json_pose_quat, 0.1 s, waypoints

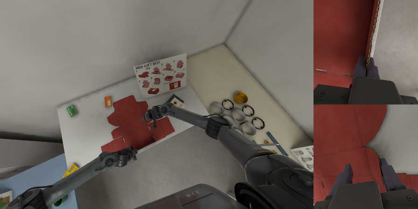R 466 -16 58, 21 34 -92, 9 -94 -33, 61. L 250 134 51, 10 -23 -97, -99 -12 -7, 7. Base. Camera 213 -17 965, 35 -11 -93, -30 -95 0
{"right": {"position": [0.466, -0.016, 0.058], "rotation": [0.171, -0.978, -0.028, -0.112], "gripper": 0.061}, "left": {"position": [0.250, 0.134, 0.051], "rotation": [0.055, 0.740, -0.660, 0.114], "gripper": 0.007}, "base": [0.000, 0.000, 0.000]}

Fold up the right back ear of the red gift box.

{"right": {"position": [0.461, 0.020, 0.064], "rotation": [0.115, -0.986, -0.035, -0.115], "gripper": 0.060}, "left": {"position": [0.251, 0.132, 0.048], "rotation": [0.060, 0.735, -0.666, 0.115], "gripper": 0.000}}
